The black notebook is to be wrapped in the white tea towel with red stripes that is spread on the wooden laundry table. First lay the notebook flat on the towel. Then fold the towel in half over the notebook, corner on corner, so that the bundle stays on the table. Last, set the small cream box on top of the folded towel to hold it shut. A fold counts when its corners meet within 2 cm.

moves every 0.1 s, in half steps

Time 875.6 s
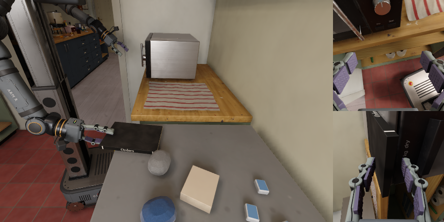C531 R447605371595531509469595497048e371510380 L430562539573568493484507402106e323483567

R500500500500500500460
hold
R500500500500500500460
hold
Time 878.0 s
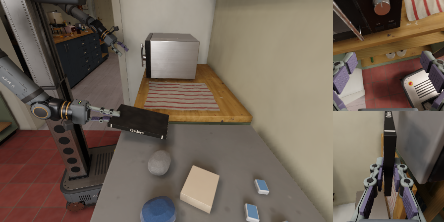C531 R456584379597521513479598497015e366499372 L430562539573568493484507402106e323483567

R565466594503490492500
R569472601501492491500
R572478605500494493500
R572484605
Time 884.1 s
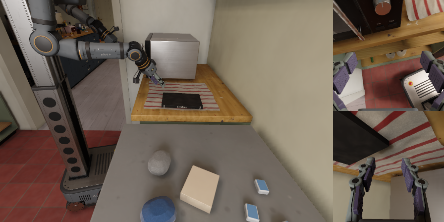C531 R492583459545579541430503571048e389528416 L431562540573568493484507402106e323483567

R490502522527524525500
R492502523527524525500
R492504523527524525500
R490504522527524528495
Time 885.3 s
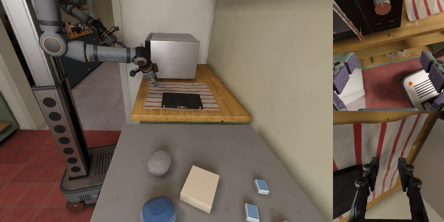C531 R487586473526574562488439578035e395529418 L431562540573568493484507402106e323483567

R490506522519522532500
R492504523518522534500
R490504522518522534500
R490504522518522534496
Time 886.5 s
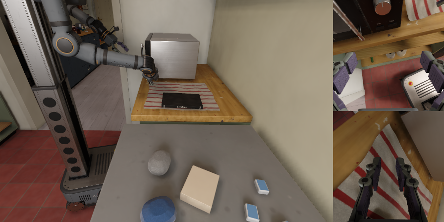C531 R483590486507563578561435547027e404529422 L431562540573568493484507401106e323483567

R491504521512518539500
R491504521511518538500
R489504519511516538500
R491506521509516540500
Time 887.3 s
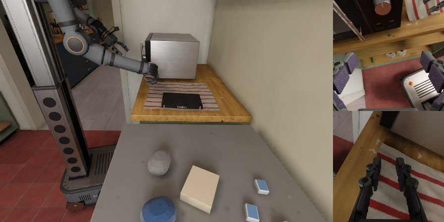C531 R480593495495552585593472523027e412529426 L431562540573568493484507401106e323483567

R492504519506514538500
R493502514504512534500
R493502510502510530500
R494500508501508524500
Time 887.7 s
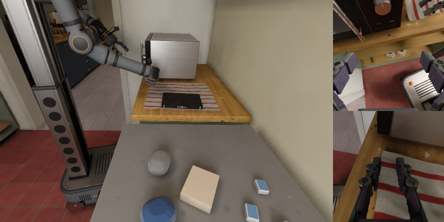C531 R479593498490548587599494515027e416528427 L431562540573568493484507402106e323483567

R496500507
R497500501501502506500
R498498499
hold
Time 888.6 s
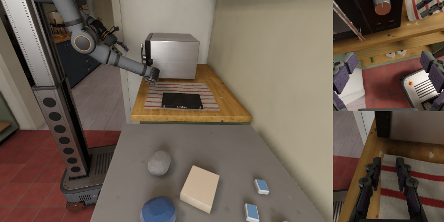C531 R478595502489547588599500513027e417527429 L431562540573568493484507401106e323483567

R486518550
R487518537
R493514522
R497508505
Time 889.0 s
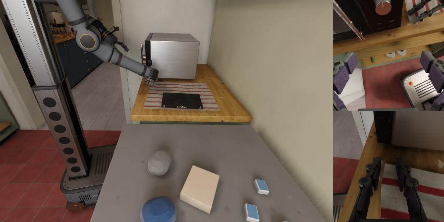C531 R476598509489547588599500513027e420526434 L431562540573568493484506401106e323483567

R498502499
hold
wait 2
R498500499
R499502497
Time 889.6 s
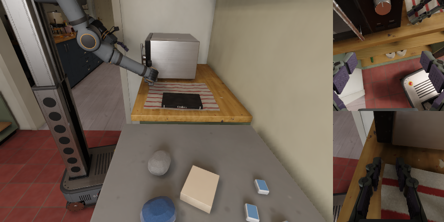C531 R476599510489547588599500513027e420526434 L431562540573568493484506401106e323483567

R499504497
R499506497
hold
hold
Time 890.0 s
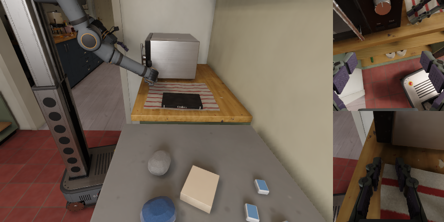C531 R476599510489546588599499513027e421525434 L430562540573568493484507402106e323483567

R497504498
hold
R498504496497500501490
R499504497
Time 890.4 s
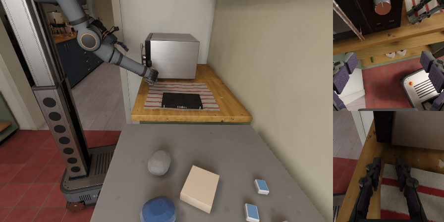C531 R476599510489546588599499513026e421526434 L430562540573568493484507401106e323483567

R502504497499500502482
R506504499
R507504497499500502494
R508504498
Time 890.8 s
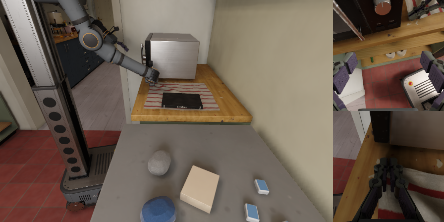C531 R477599510489546588599500513003e423525435 L431562540573568493484507402106e323483567

R510504499
R508504498497500501500
R507504497
hold
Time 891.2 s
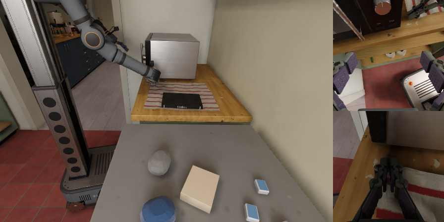C531 R478599510488547588599500513003e425524435 L430562540573568493484507402106e323483567

hold
hold
R499484490497506501500
R502464479496512502500
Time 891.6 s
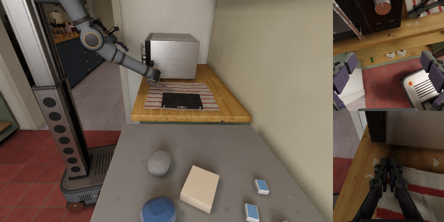C531 R479598509490547587599501511002e424525435 L431562540573568493484506401106e323483567

R499436461496518502495
R497418443496518502500
R496414423494520501500
R496418408493520503500
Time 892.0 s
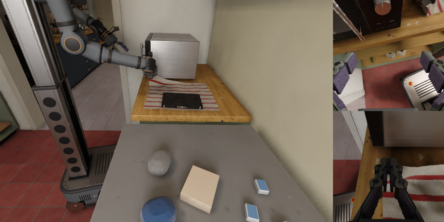C531 R479584499500551586600502499002e407529429 L430562540573568493484506402106e323483567

R496432398491520503500
R497446390485520504500
R497460385482522505500
R496472380481522504500
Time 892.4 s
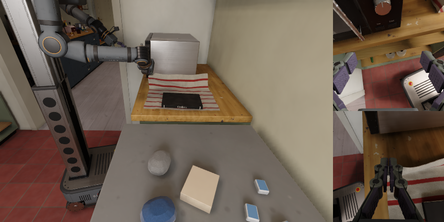C531 R479574479510559580599504485001e396529415 L431562540573568493484506402106e323483567

R495486377479520503500
R495496374476518503500
R497510375476516503500
R495522377475516505500
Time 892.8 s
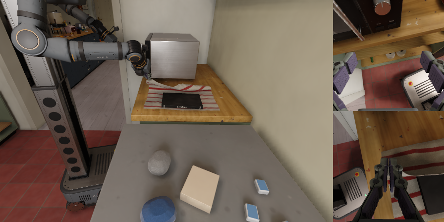C531 R478574456517570569596503474001e392524393 L430562540573568493484507402106e323483567

R498536381475518505500
R497548385475520505500
R497562392478522504500
R495574403482524505500
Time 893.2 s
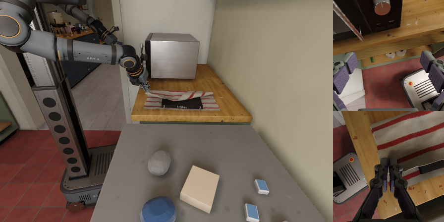C531 R478584436522580556592502462001e392516377 L431562539573568493484507402106e323483567

R497576421486526503500
R497572443492528502500
R499556466496524499500
R498538484499520497522
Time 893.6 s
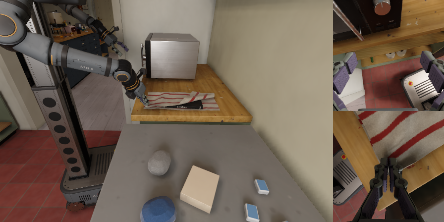C531 R477596426529582549585501448001e390515377 L431562539573568493484507402106e323483567

R499518494
hold
hold
hold
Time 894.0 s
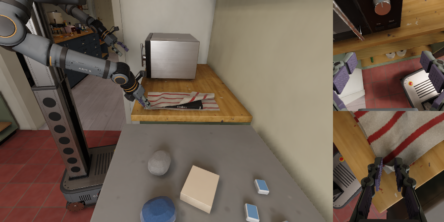C531 R477597426532582548584500445024e389516378 L430562540573568493484507402106e323483567

hold
R500498500
R500488500
R500476500
R500464500
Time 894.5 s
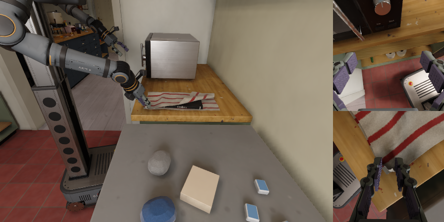C531 R477596426532582548584500445024e389515377 L431562540573568493484507402106e323483567

R499460502
R499472502
R499486502
hold
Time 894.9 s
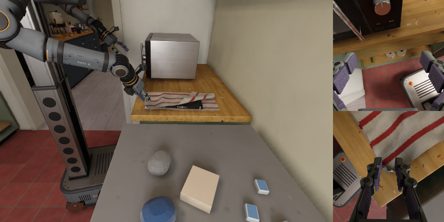C531 R477591426532582548584500445024e389513374 L431562539573568493484507402106e323483567

hold
hold
R510490507498504499500
R524482514498508496500
R545474530499512494500
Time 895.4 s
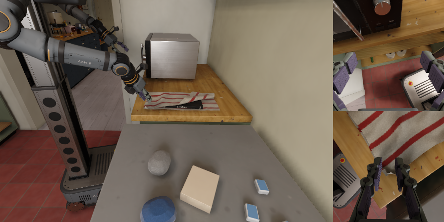C531 R479589427533582546582499443024e389514375 L431562539573568493484507402106e323483567

R562472541503516492500
R572474548506522492500
R572480548507524493500
R557488538505522496500
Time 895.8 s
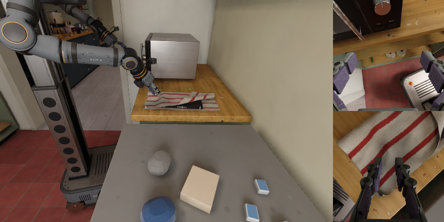C531 R491585435542579544575497434024e392521385 L431562540573568493484507402106e323483567

R537494524503516499500
R517498511
R505500503500504500500
hold
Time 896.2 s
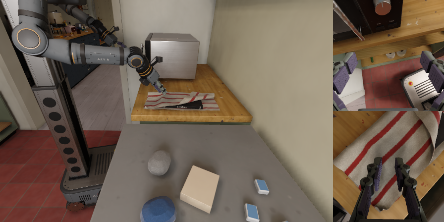C531 R497584439545579542570498428024e395524391 L431562540573568493484507401106e323483567

R499498497
hold
hold
R498498499 L498502499e500504500
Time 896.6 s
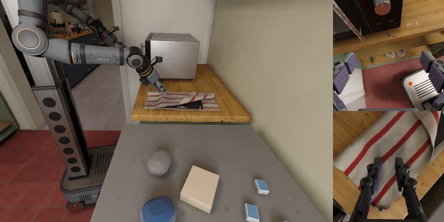C531 R497584438546579541569498428024e395524391 L431562540573568493484507402106e323483567

L498508499e500510500
Re501514491 L498516499e500518500
Re501520488 L498524499e500524500
R498496499e501526484 L498530499e500532500
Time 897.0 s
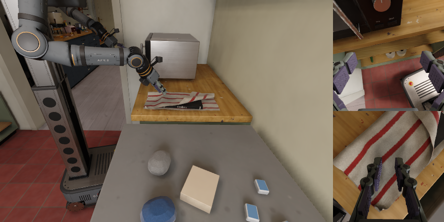C531 R497584438546579541569497428024e394526390 L430565540573568493484507402106e323486567

Re502530482 L498536499e500538500
Re504534479 L498540499e502542501
Re506536477 L500544500e502546501
Re507536476 L501546498e500550500
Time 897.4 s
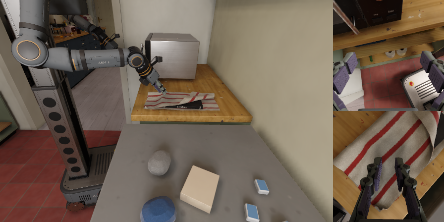C531 R496584438546579541569497428024e395532386 L430574540573568493484507402106e323493567

Re511536473 L499546497e500550500
Re512536472 L498546499e501548503
R500498500e513534473 L498546499e501546503
Re515530474 L498542499e502544501
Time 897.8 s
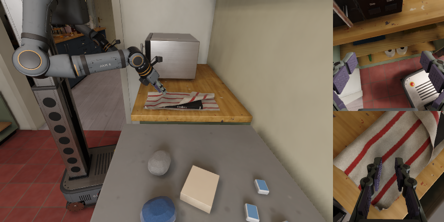C531 R496584438546579541569498428024e397538381 L431583540573568493484507402106e323502567

R500500500e514528476 L498538499e500540500
Re512522479 L498532499e502534501
Re511518483 L498526499e502528501
L498520499e500520500
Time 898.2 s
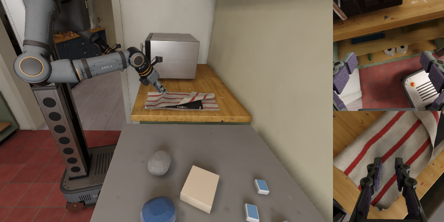C531 R497584438546579541569498428024e399543377 L431589539573568493484507402106e323509567

R498500499 L498512499e500514500
R498500499 Le500506500
hold
hold
R502500504496494495500
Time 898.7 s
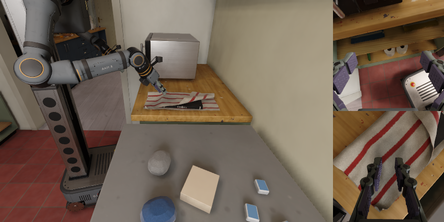C531 R497584438546579542570498428024e400543376 L431590539573568493484507402106e323510567

R509500508493488488500
R518500517489482481500
R525500524488480475500
R532500531487478472500
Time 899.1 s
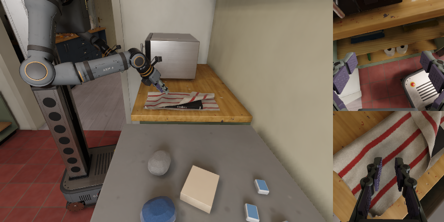C531 R499585441550576542575486436024e398547382 L430590539573568493484507402106e323510567

R538498537485476468500
R541500539483476467500
R543502540482476466500
R542504538481476468500
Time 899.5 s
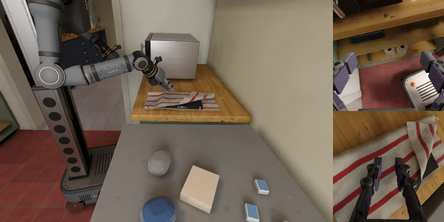C531 R507585448558570542579465450024e398553396 L431590539573568493484507401106e323510567

R541504537478476468500
R539504535477478470500
R539504535474478471500
R539504535473480472500
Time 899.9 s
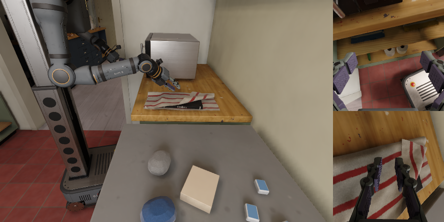C531 R515586455565564542576443469024e401556409 L431590539573568493484507401106e323510567

R539506535471480471500
R538508537470480473500
R538510537470480473500
R539512535469480475500
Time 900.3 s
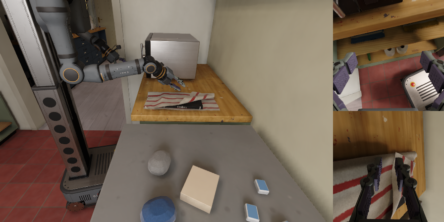C531 R523588462570560539567427491024e404557420 L431590540573568493484507401106e323510567

R539514535469480475503
R537512534469482477500
R532514531471484478500
R523510523475488483500 L498498499
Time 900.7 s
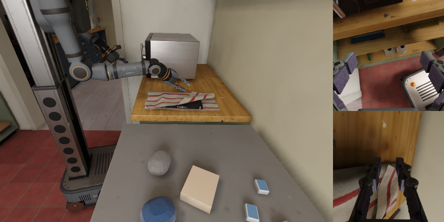C531 R530591469575556536555418514027e409556428 L431590540573568493484507401106e323510567

R514508514482490488500
R507502504
hold
R499498497
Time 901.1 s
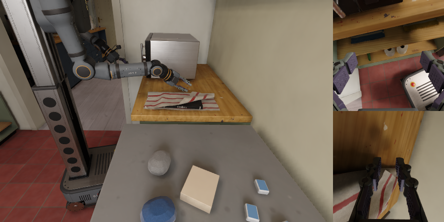C531 R532592471576555535550417523027e410556430 L431590540573568493484507402106e323510567

hold
hold
R499498497506504499500
R503498495513510502500
R506498494521516504500
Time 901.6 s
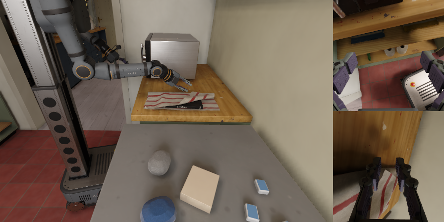C531 R532592471577554534551416519027e410556430 L431590540573568493484507402106e323510567

R509498494526520505500
R510498492530524506500
R510500492533526505500
R510498492534528506500
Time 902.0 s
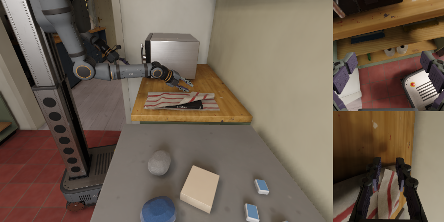C531 R534592470580551533555417496027e411556430 L431590540573568493484507402106e323510567

R508498491533528508500
R510498492533526508500
R510498492533524508500
R510498492530522506500
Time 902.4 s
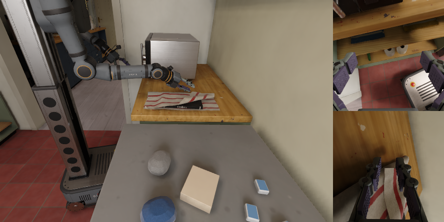C531 R536592469582548530556423469027e412556430 L431590540573568493484507402106e323510567

R507498493524520504500
R507502493513514502500
R508506491507510500500
R512512489502508501500
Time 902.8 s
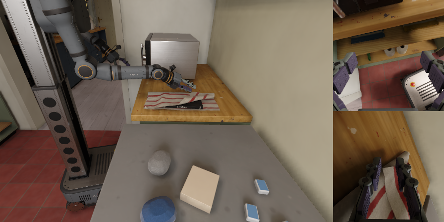C531 R538593468584546527554428455027e413555430 L431590540573568493484507402106e323510567

R512514489500508500500
R508510491
hold
hold
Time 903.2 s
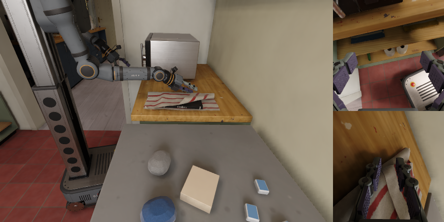C531 R540595466585547524552428453027e415555430 L431590540573568493484507402106e323510567

hold
hold
R497496501500500500507
R497492505500500500512
R497492505
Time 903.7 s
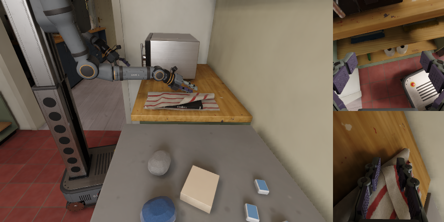C531 R540594467585547524552428453034e414555431 L431590540573568493484507402106e323510567

R497492505
R498498496
R499500490
hold
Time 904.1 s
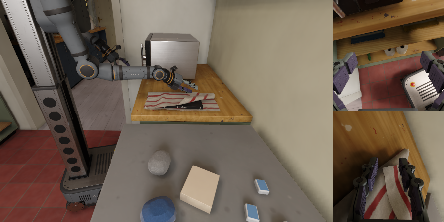C531 R540594467585547524552428454039e414555431 L431590540573568493484506401106e323510567

hold
hold
hold
R499500497500500500488
R501502498500500500475
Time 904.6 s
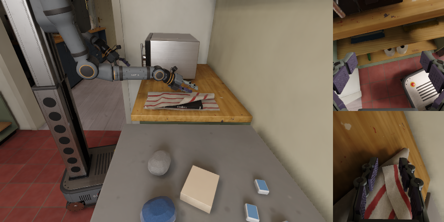C531 R540594466585547524552428454038e414555431 L431590540573568493484507402106e323510567

R501504498
R501502498
hold
hold
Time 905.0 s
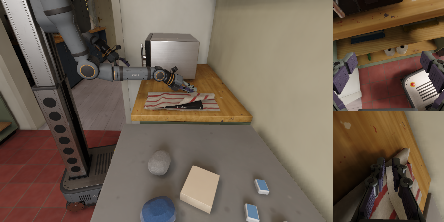C531 R540595466585547524552428454014e415555430 L431590540573568493484507402106e323510567

R499500497500500500486
hold
hold
R498498499
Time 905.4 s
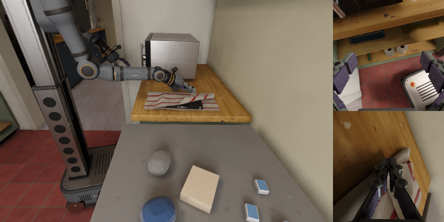C531 R540595466585547524552428454001e415555430 L431590540573568493484507402106e323510567

hold
hold
hold
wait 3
R501490496504500505500
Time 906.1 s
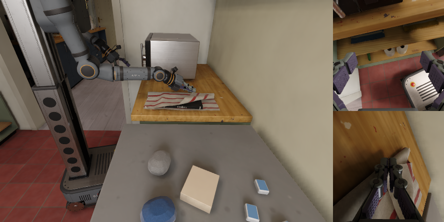C531 R540595466585547524552429454001e415555430 L431590540573568493484507402106e323510567

R503480492511502509500
R512458479517502514500
R521444466524504518500
R532436452527506521500
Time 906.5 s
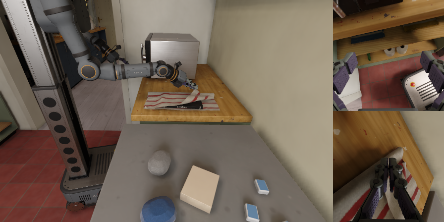C531 R543588462581552528558440445001e418555427 L431590540573568493484506402106e323510567

R540444440528508523500
R545458432527512525500
R549472427528514526500
R549488427527516528500
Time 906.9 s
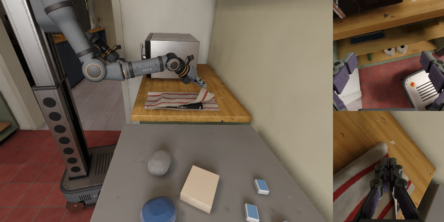C531 R552581450574559532561460431001e429553415 L431590540573568493484507402106e323510567

R547500426526516527500
R545512429526518527500
R544520431526518527500
R540530436524518526500
